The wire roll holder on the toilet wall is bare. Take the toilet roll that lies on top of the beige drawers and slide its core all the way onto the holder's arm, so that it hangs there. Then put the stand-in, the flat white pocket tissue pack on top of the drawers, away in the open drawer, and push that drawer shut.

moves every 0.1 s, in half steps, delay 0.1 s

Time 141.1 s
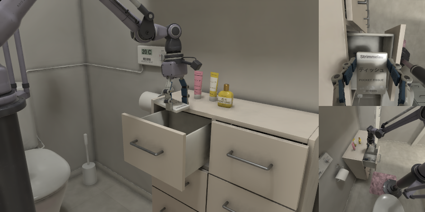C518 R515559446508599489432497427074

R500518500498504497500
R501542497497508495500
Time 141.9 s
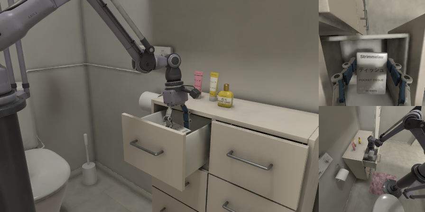C518 R517585444510598486427498431074

R509586492
R508578493
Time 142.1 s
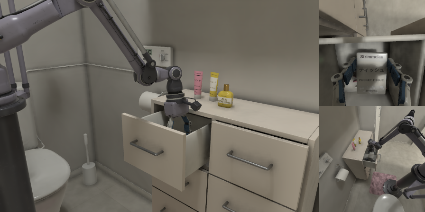C518 R518595443510598486427498431074

R506560494
R505544497
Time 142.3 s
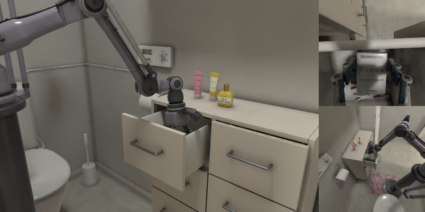C518 R519602443510598486427498431074

R503534498
R502528496
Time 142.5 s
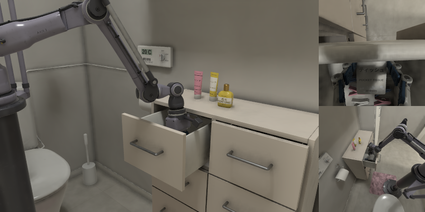C518 R519606443510598486427498431074

R501516497
hold
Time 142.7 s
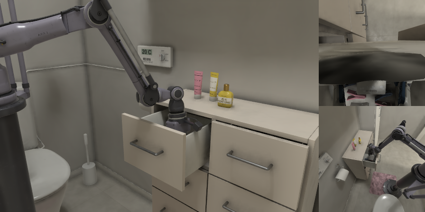C518 R519609442510598486427498431074

hold
hold
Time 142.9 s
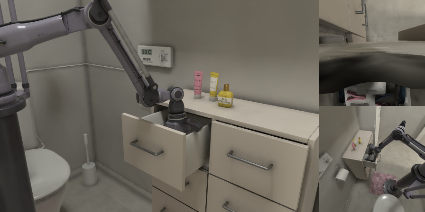C518 R519610442510598486427498431074

R500500500500500500510
R500500500500500500509
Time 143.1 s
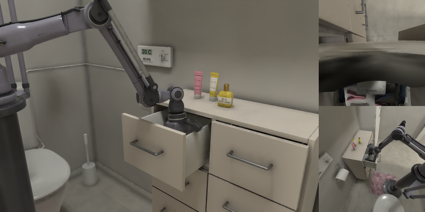C518 R519610442510598486427498431075

hold
hold
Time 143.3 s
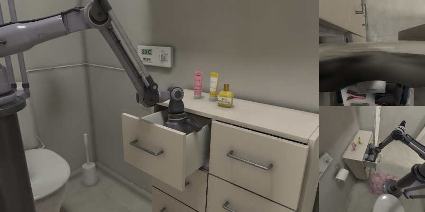C518 R519610442510598486427498431083

R501490502
R498470504
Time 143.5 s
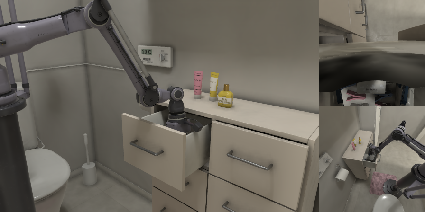C518 R519610442510598486427498431083

R496450505500500500488
R494436506
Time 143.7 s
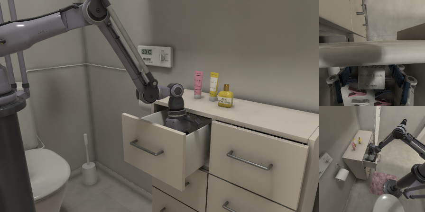C518 R519605443510598486427498431080

R492424507500500500480
R491410508
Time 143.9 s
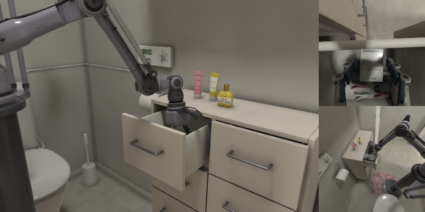C518 R519600443510598486427498431071

R489402509500500500482
R489398509
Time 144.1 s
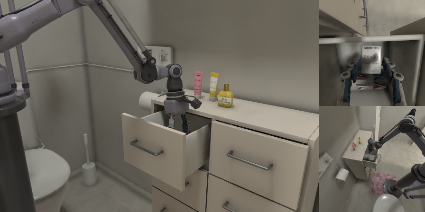C518 R517588444510598486427498431050

R489402509500500500490
R491410508
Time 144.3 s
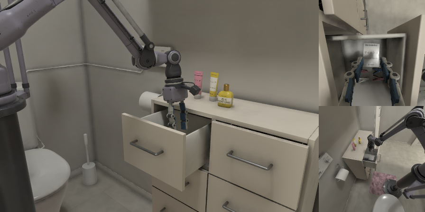C518 R516577445510598486427498431039

R492428507500500500497
R496448505
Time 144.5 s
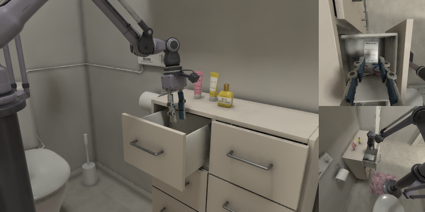C518 R515570446510598486427498431033

R497470502
R498488501
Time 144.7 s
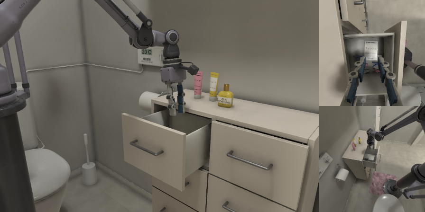C518 R515564446510598486427498431030

R500498500
hold
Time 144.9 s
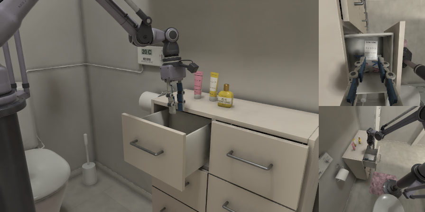C518 R515562446510598486427498431030

hold
R487500487503504498495
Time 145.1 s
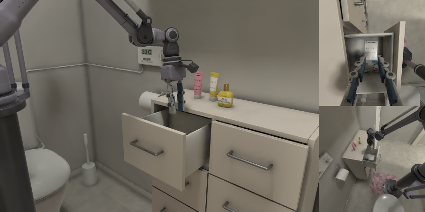C518 R515562446510598486427498431030

R473500470510508494486
R458500450518514491500
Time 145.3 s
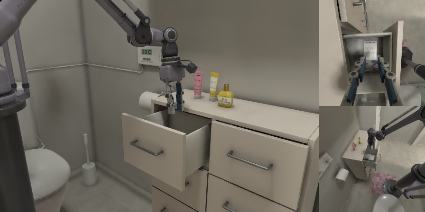C518 R514562446511599487427499432030

R446500437523518488491
R437500426527520486500
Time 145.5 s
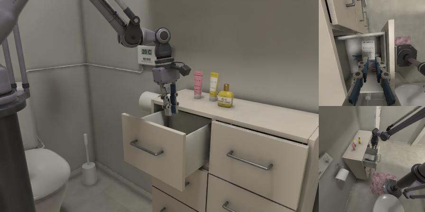C518 R508562439514599494422508437013

R434502425527520486494
R445518435522518489500
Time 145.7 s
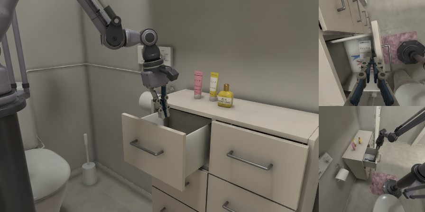C518 R501562431520598503419518445002

R459536452516514492500
R483548480
